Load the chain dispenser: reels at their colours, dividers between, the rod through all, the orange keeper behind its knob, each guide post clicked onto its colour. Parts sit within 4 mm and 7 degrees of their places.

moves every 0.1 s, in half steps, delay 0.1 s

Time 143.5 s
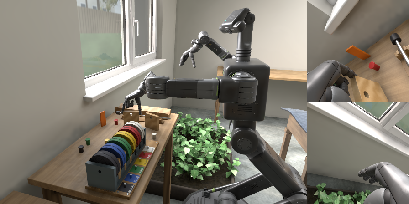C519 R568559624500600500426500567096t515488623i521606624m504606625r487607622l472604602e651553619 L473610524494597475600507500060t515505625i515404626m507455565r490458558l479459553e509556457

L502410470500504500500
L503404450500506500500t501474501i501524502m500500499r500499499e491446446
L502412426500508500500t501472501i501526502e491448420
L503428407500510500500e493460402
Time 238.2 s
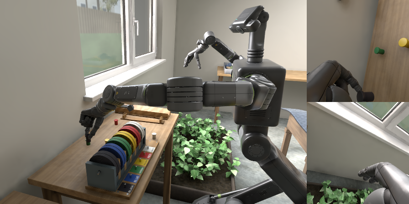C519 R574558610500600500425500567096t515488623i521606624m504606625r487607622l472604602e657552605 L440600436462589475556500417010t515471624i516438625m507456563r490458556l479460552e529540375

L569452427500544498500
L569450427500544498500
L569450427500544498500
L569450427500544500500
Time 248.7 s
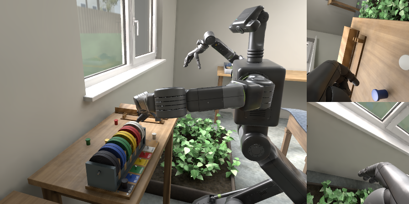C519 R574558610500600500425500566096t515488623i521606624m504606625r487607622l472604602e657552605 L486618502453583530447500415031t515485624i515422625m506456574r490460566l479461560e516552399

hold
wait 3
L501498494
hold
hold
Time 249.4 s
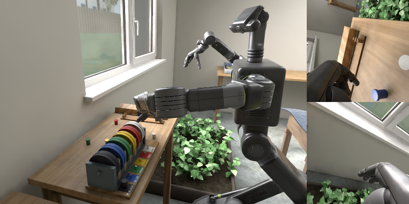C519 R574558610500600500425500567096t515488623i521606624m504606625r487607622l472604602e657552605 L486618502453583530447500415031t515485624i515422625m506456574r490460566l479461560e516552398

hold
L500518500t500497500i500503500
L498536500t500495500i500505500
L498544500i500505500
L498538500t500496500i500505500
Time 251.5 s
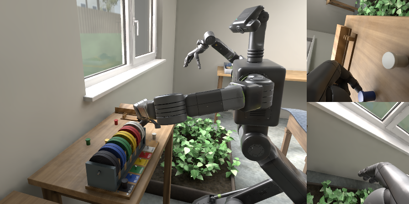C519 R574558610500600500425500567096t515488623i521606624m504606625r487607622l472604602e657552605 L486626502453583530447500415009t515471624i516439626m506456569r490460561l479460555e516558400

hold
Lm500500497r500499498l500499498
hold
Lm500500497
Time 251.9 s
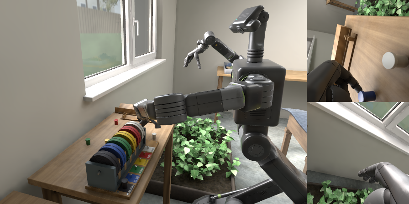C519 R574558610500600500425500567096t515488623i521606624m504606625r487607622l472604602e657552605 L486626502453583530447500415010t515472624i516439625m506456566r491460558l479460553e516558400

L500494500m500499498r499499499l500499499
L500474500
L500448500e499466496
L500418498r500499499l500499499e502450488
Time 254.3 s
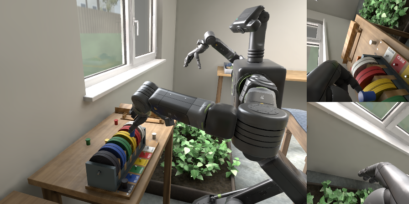C519 R574558610500600500425500567096t515488623i521606624m504606625r487607622l472604602e657552605 L484590422447583519466500406010t515472624i516439625m506455563r490458556l478458551e563551347

L497576421500494500500
L497596451498496500500
L497602475
L497588494
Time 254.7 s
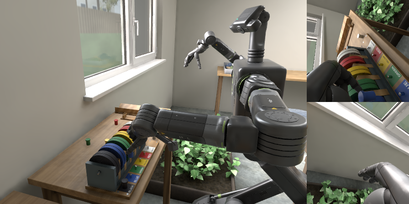C519 R574558609500600500425500567096t515488623i521606624m504606625r487607622l472604602e657552605 L484605408447583517470500405010t515472624i516439625m506455563r490458556l478458551e567552345

L498566500
L500534502
L500514500
hold
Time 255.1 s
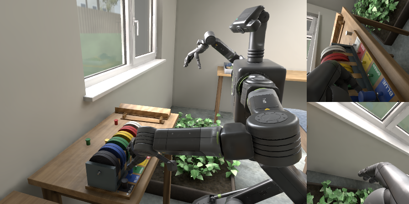C519 R574558610500600500425500567096t515488623i521606624m504606625r487607622l472604602e657552605 L484617407447583517470500405010t515472624i516439625m506455563r490458556l478458551e565553346

hold
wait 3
L499500504
hold
Lt503484496i502513496r500499500
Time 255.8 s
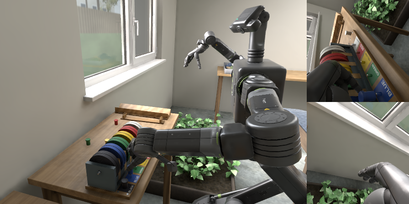C519 R574558610500600500425500567096t515488623i521606624m504606625r487607622l472604602e657552605 L484617408447583517470500405010t515472624i516439625m506455563r490458556l478458551e565553346

hold
L498498500
hold
L498500502
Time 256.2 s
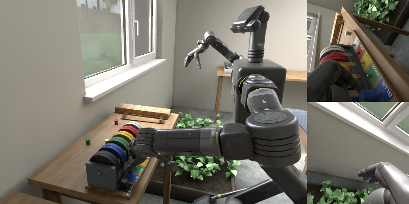C519 R574558610500600500425500567096t515488623i521606624m504606625r487607622l472604602e657552605 L484617408447583517470500405009t517471624i516438626m506455563r490457556l478458551e565553346

L498506502502500502500t500486496i502514495
L500510502
L500512500502500502500
L498510500
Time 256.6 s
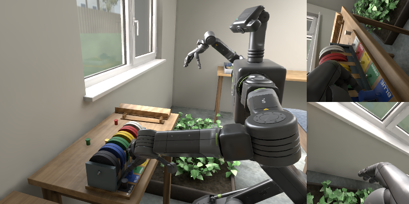C519 R574558610500600500425500567096t515488623i521606624m504606625r487607622l472604602e657552605 L484618408446582517470500405010t517471624i515438626m506455563r490457556l478458551e565553346

L498510500
L500510502
L500510502
L500510502
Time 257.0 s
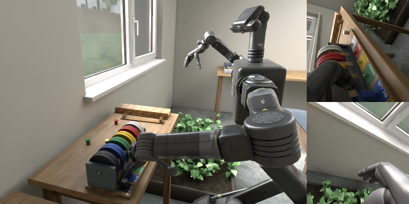C519 R574558610500600500425500567096t515488623i521606624m504606625r487607622l472604602e657552605 L484620408445582517470500405010t516471624i515438626m506455563r490457556l478458551e565553346

L498512502
hold
L500504500
L500500500
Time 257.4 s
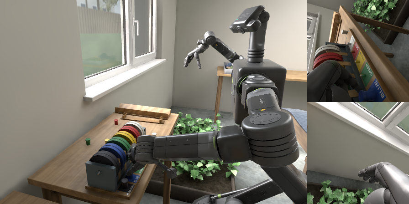C519 R574558609500600500425500567096t515488623i521606624m504606625r487607622l472604602e657552605 L484622408445582517470500405010t516471624i515439625m506455563r490457556l478458551e564553346

hold
hold
Lt500493498i501507498
Lt500499500i500501500
Lt500501500i500499500
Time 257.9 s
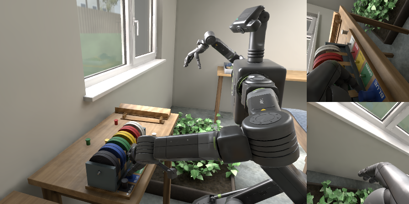C519 R574558610500600500425500567096t515488623i521606624m504606625r487607622l472604602e657552605 L484622408445582517470500405010t516471624i515438626m506455563r490457556l478458551e564553346

Lt500501500i500498500
Lt500502500i500498500
Lt500502500i499498500
Lt500505500i500493500m500502503r500501504l500502503
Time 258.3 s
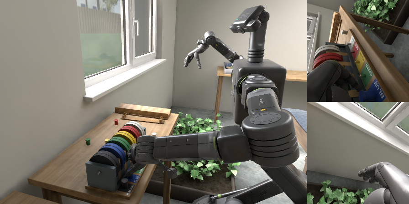C519 R574558610500600500425500567096t515488623i521606624m504606625r487607622l472604602e657552605 L484622408445582517470500405013t516473625i515436626m506455563r490457556l478458551e564553346

Lt500503500m500501503l500501503
Lm500501507r500503504l501502506
Lm500501507r500501505l500501503
Lm500500506r500501505l500500503
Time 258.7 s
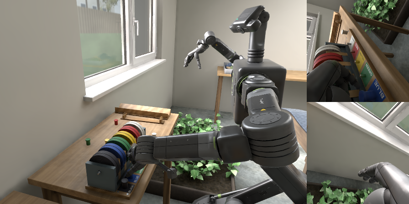C519 R574558610500600500425500567096t515488623i521606624m504606625r487607622l472604602e657552605 L484622408445582518470500405020t516477625i515429626m506457568r490459561l478460556e564553346

Lm500500504r500500504l500500502
L500492502t499500500
L500476502
L501470506502504498500r500500501l501500501
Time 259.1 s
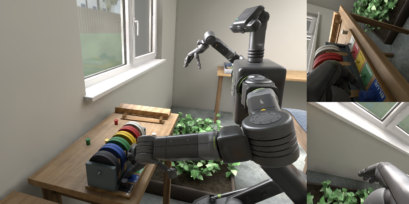C519 R574558610500600500425500567096t515488623i521606624m504606625r487607622l472604602e657552605 L484622408445582517470500405020t516477625i515429626m506457573r490460565l478460558e564553346

L506478513508506497500
L509490519513510494500
L511496524513510492500l500501501
L509502521511508493500
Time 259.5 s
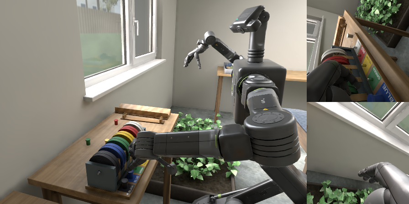C519 R574558610500600500425500567096t515488623i521606624m504606625r487607622l472604602e657552605 L485618411449582525466507406020t515477625i515429626m506457574r490460566l479460559e564553346

L506510513506506497500
L506516503
L504518499
L505518497
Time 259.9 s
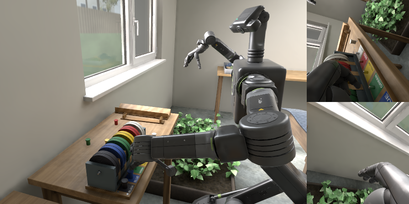C519 R574558610500600500425500567096t515488623i521606624m504606625r487607622l472604602e657552605 L487619413451582530463511408019t513477624i515429626m506457574r490460566l479461560e563554347

L507520495t503501500
L505524495
L505526495t508502501
L503526494t512502501
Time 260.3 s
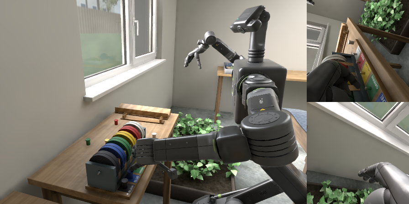C519 R574558610500600500425500567096t515488623i521606624m504606625r487607622l472604602e657552605 L488621413450581530463511408018t507476623i515429626m506457574r490460566l479461560e563554347

Lt514503502
Lt517503502
L500520498t519504502
Lt521504502
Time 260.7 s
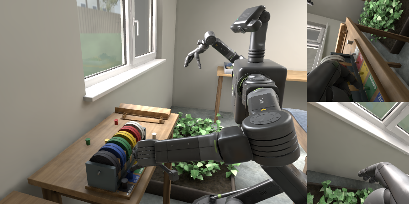C519 R574558610500600500425500567096t515488623i521606624m504606625r487607622l472604602e657552605 L488621412449581529463510408017t505475623i515429626m506457574r490460566l479461560e564554346

L500518498t523507502i500498500
L500500498t525513502i500493500
L502474498t526515501
L503440496t525515500
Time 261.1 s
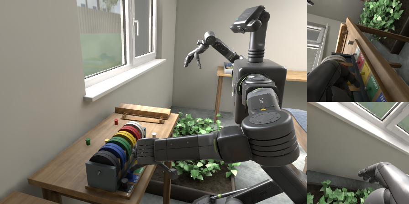C519 R574559610500600500425500567096t515488623i521606624m504606625r487607622l472604602e657552605 L488620413450581529462510408024t513479624i515424626m506457574r490460566l479461560e564554346

L501410494t517511499
L498384500502498498500t492499500
L495380505t487495501
L481390520500490498500t487494500
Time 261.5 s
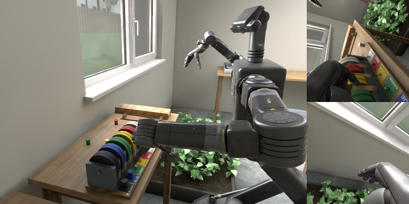C519 R574558609500600500425500567096t515488623i521606624m504606625r487607622l472604602e657552605 L488600412451582530463511408034t524488625i515422626m506457574r490460566l479461560e568552345

L462406537499482496500t491496500
L442442556499472496500
L428478571497464495500
L420508578497460495500e422488536
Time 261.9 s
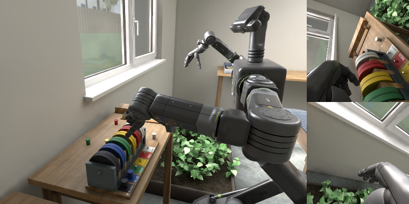C519 R574558609500600500425500567096t515488623i521606624m504606625r487607622l472604602e657552605 L481587419449583522476511404031t515485625i515422626m506457574r490460566l479461560e563551346

L418522581497460495500
L418528581497460495500
L420530580497458495500
L420530580499458496500
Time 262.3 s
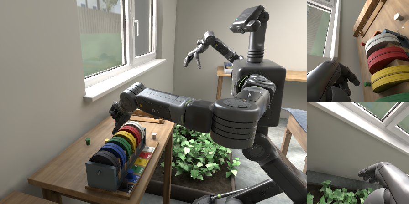C519 R574558610500600500425500567096t515488623i521606624m504606625r487607622l472604602e657552605 L465591434449586506503509400030t515485625i515422626m506457574r490460566l479461560e548549355

L418530579499458496500e413480585
L418530579497460495500
L418528579496460497500
L418530577497460495500
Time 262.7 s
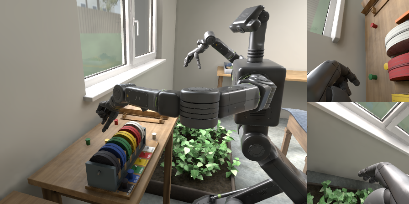C519 R574558610500600500425500567096t515488623i521606624m504606625r487607622l472604602e657552605 L450597449453588491530506405030t515485625i515422626m506457574r490460566l479461560e531546371

L416532577497458495500
L416532577495458495500e441506635
L419538575494460497500e449510646
L430552565496466497500
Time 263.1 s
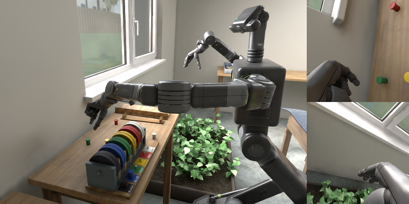C519 R574558610500600500425500567096t515488623i521606624m504606625r487607622l472604602e657552605 L434603464461589477554502416030t515485625i515422626m506457574r490460566l479461560e518546394

L447568549496472497500
L468570526498482500500
L484558510
L494534497500498502500
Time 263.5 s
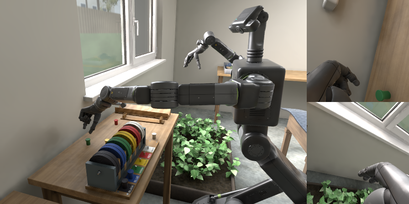C519 R574559610500600500425501567096t515488623i521606624m504606625r487607622l472604602e657552605 L425614473467589470567500426030t515484625i515422626m506457574r490460566l479461560e513552417

hold
hold
hold
hold
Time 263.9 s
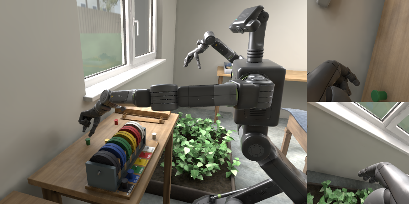C519 R574558610500600500425500567096t515488623i521606624m504606625r487607622l472604602e657552605 L424617473466589469568500426030t515484625i515422626m506457574r490460566l479461560e513555419

hold
L503500496
L503500494
L503498494
hold
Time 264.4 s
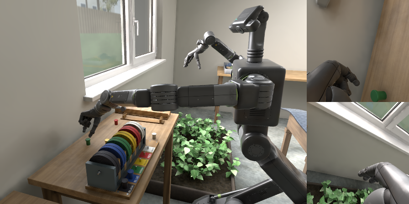C519 R574558610500600500425500567096t515488623i521606624m504606625r487607622l472604602e657552605 L424618472466589469568500426030t515484625i515422626m506457574r490460566l479461560e513555418

hold
hold
L502516498t500496500i500505500
L500536500i500506500
L500546500t500496500i500506500
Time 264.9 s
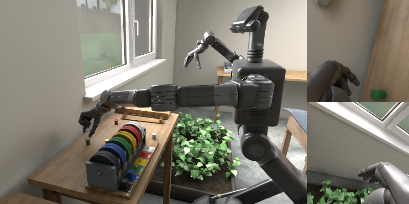C519 R574558610500600500425500567096t515488623i521606624m504606625r487607622l472604602e657552605 L425619472466589469568500426027t515483625i515424626m506457574r490460566l479461560e513557419

L500538500500500500500t500496500i500507500
L502522498t500496500i500507500
L502508498t500495500i500507500
Lt500495500i500507500
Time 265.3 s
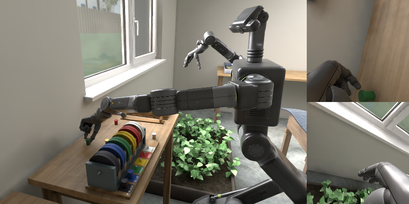C519 R574559610500600500425501567096t515488623i521606624m504606625r487607622l472604602e657552605 L425626472467589469568500426018t515478625i515433626m506457574r490460566l479461560e513560420

Lt500495500i500507500
Lt500495500i501507500
Lt500499499i501503499
Lt500493498i501508497r500500499l500500499
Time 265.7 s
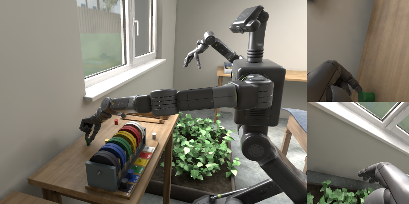C519 R574558610500600500425500567096t515488623i521606624m504606625r487607622l472604602e657552605 L425626472466589469568500426011t515474625i516439627m506457574r490460566l479461560e513560420

Lt501487497i502513496m500500497r500500497l501500497
Lt501484496i502515495
L500498498i502514495m500500497r500500497l501499497
Lt502484496i502515495m500500497r500500497l501499497
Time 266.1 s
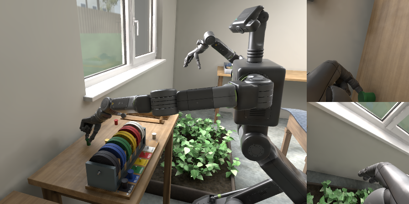C519 R574558610500600500425500567096t515488623i521606624m504606625r487607622l472604602e657552605 L425626472466589469568500426010t515473624i516440626m507457572r490460564l479461557e513560420

Lm500500497r500500497
L500486498m500500497r500500497l500500498
L500464498
L505434495m500500497r500499497l500500498e497460481
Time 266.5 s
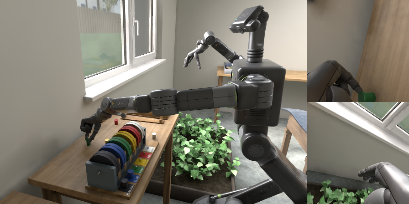C519 R574559610500600500425500567096t515488623i521606624m504606625r487607622l472604602e657552605 L425626472467589469568500426010t515473624i516441626m507456568r491460560l479460554e513560420

L510408489500504500500e498442467
L523398479500510500500m500500497l500499498
L541400463500518500500r499499498
L560416448500526500500
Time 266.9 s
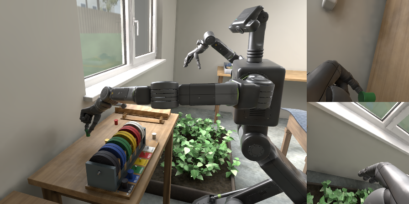C519 R574559610500600500425501567096t515488623i521606624m504606625r487607622l472604602e657552605 L426611471465589470566500424010t515473624i516441626m507456565r491459558l479460552e513550414

L574434436500534498500m500499498r499499499l500499500
L583452427500540498500e546478373
L587462423500542498500e556486377
L587466423500540498500e562494386
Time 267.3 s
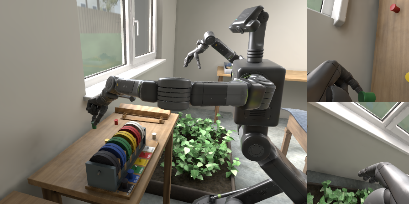C519 R574558610500600500425500567096t515488623i521606624m504606625r487607622l472604602e657552605 L439597460460589478548500413010t515473624i516441626m507455563r490458556l478459551e519543391

L587468425500540498500e567502394
L585468425500542498500e570506405
L585470425500542498500
L585468423500542498500
